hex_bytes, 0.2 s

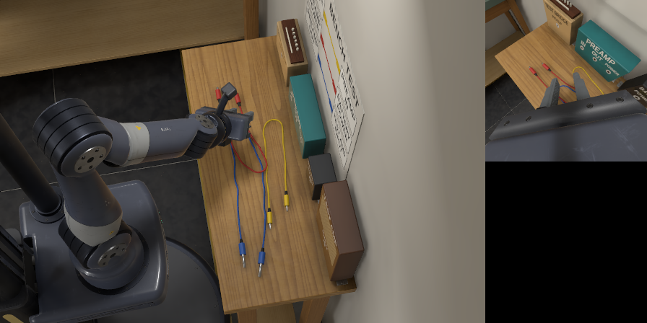R -34 1413 745, 38 72 58, 92 -21 -33, 30. Camera 1538, -2 91 41, 100 2 0

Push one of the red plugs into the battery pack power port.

82C7BA8DC97E85270EBAD
